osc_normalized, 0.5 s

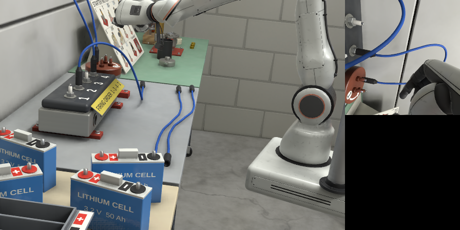R 774 -103 305, 47 -78 -41, 88 44 17, 21, tips 21 37 176, 21 97 178, 9 62 105, -14 57 94, -30 55 85. Base. Camera -114 1384 592, 39 -86 -34, -89 -44 9

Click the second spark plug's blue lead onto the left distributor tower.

[0.183, -0.600, -0.360, 0.237, 0.177, 0.063, 0.69, 0.000, 0.000, 0.000, 0.000, 0.000, 0.000, 0.000, 0.000, 0.000, 0.000, 0.000, 0.000, 0.000, 0.000, 0.000, 0.000, 0.000, 0.000]
